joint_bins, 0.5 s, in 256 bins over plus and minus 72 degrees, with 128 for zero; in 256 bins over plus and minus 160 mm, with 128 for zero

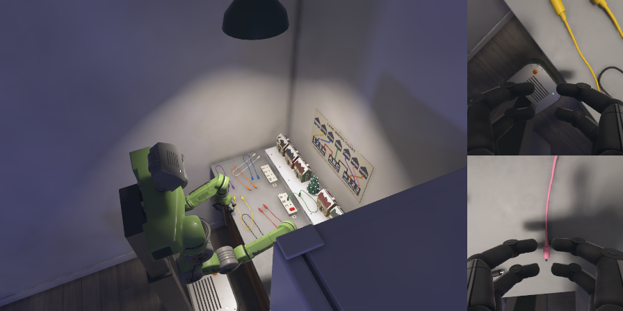R joints 1 -21 81 49 126 140 -139, 484 -203 54, 0 0 -100, -11 -99 0, 16, tips 18 -16 130, 18 16 130, -18 15 130, -18 -15 130. L joints -2 -59 72 101 116 153 -101, 301 189 52, 0 0 -100, 77 -64 0, 25, tips 19 21 131, 18 -21 131, -18 -21 131, -18 21 131. Torso joints 686. Base. Camera 81 -814 1532, 20 67 -71, 93 -35 -7

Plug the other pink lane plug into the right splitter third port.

128 127 126 130 130 126 129 36 128 128 128 128 128 128 128 128 128 128 128 128 128 128 128 128 128 128 128 51 128 128 128 128 128 128 128 128 128 128 128 128 128 128 128 128
